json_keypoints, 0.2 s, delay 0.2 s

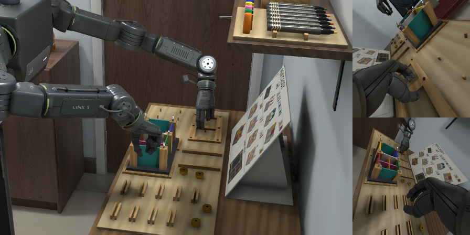R 501 -234 160, 0 0 -100, 64 77 0, 16, tips 13 25 104, 20 54 105, 5 53 105, -8 33 55, -18 33 50. L 616 227 30, 5 0 -100, -1 100 0, 32, tips 12 -17 104, 20 -62 105, 6 -62 105, -9 -33 55, -18 -33 50. Base. Camera 726 -1442 868, -11 89 -44, 99 14 4
{"right": {"points": [500.6, -233.8, 280.2, 489.4, -247.7, 160.2, 512.5, -220.2, 160.2], "thumb": [12.6, 25.0, 104.0], "index": [19.5, 53.7, 105.2], "middle": [5.4, 53.5, 104.9], "ring": [-8.3, 33.3, 55.3], "little": [-18.2, 32.7, 50.0]}, "left": {"points": [609.6, 227.0, 149.6, 615.8, 252.7, 29.7, 616.5, 200.4, 29.9], "thumb": [12.3, -16.8, 104.1], "index": [19.8, -61.8, 105.2], "middle": [5.6, -61.5, 104.8], "ring": [-8.5, -33.4, 55.4], "little": [-17.5, -32.7, 49.9]}, "base": [0.0, 0.0, 0.000]}

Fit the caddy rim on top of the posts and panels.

{"right": {"points": [500.7, -233.7, 280.2, 489.3, -247.7, 160.2, 512.7, -220.0, 160.2], "thumb": [12.7, 25.1, 104.0], "middle": [5.4, 54.1, 104.8], "ring": [-8.4, 33.3, 55.1], "little": [-18.0, 32.7, 50.0]}, "left": {"points": [609.3, 226.5, 141.5, 615.6, 252.5, 21.6, 616.4, 199.9, 21.7], "thumb": [12.4, -16.6, 104.1], "index": [19.8, -61.9, 105.2], "middle": [5.5, -61.6, 104.8], "ring": [-8.7, -33.4, 55.6], "little": [-17.2, -32.7, 50.0]}}
